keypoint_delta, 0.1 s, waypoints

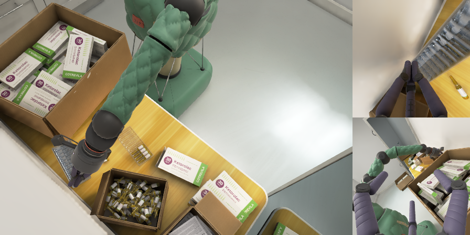R -324 567 751, 59 7 -81, -81 3 -59, 102. L -232 830 199, -46 78 -42, -24 35 91, 4. Camera 884, 7 89 45, 100 -8 0

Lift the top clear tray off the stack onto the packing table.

R500500500503500502496500497 L493495496520513508517518516
